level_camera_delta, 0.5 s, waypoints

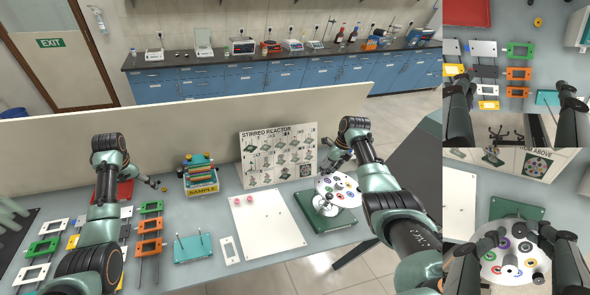R 459 605 514, 0 100 0, 88 0 47, 31, tips 0 -25 145, 12 24 147, -12 24 146. L -332 592 405, 0 100 0, 98 0 21, 126, tips 0 75 145, 12 -74 147, -12 -74 147. Base. Head -12 42. Camera 795, 0 67 74, 100 0 0

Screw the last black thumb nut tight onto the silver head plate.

R500500500500500500472t500522492i500482494m500483495 L500500500 B500500500
